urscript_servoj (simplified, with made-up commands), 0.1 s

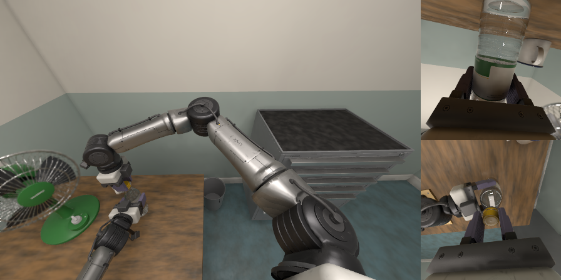R joints 104 41 -110 87 102 -80 -159, 592 -259 223, 0 1 -100, 37 -93 -1, 30. L joints 71 -6 -100 60 29 -2 49, 592 -263 104, 37 -88 -31, 92 39 0, 59. Torso joints 305. Base. Camera 188 -81 685, 25 -73 -64, -95 -32 0
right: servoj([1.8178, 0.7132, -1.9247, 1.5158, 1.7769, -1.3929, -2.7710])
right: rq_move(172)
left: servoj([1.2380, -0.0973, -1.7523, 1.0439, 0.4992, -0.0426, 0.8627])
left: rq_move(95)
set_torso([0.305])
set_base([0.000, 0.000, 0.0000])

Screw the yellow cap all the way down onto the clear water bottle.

right: servoj([1.8171, 0.7148, -1.9301, 1.5204, 1.7738, -1.3841, -2.4879])
right: rq_move(255)
left: servoj([1.2343, -0.0958, -1.7449, 1.0467, 0.4941, -0.0464, 0.8587])
left: rq_move(105)
set_base([0.000, 0.000, -0.0004])
